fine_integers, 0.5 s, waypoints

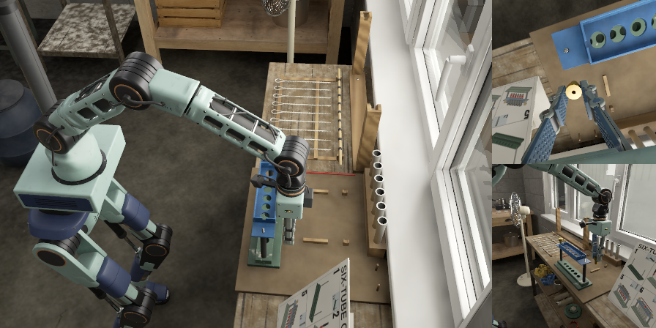R 620 -144 974, 1 0 -100, 3 100 0, 26. Base. Camera 637 -850 2017, -11 66 -74, 99 12 -4
62005,-14364,97422,438,31356,-19,2559,0,0,0

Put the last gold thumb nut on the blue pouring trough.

59614,-14136,102519,-12170,28933,38,1250,-4,22,-1
